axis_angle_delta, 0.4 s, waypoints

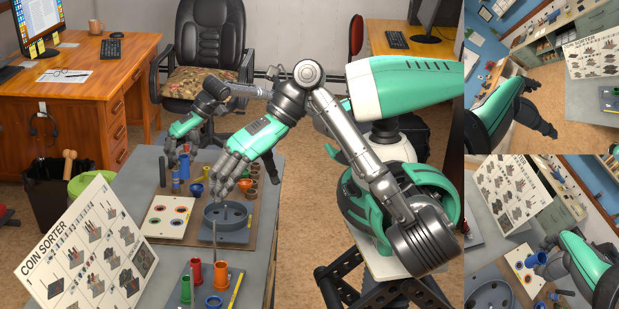R 521 -233 247, -1 0 -100, 97 23 -1, 24, tips 15 27 124, 24 66 125, 6 66 125, -10 42 56, -22 42 51. L 425 331 481, 0 -1 -100, -96 -26 0, 96, tips 15 12 123, 21 -106 124, 4 -106 125, -13 -107 122, -28 -104 102. Base. Camera 548 1185 977, -10 -89 -45, -99 11 1

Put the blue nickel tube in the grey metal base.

right position: -2.2 15.0 -2.3; rotation: 0.85 0.21 0.49 0.2; gripper: 1.0; thumb: 0.2 1.3 -0.3; index: -0.1 -0.6 -0.2; middle: 0.0 -0.6 -0.2; ring: 0.0 0.0 0.0; little: 0.1 -0.1 0.1
left position: 0.0 0.0 0.0
base: 0.0 0.0 0.0
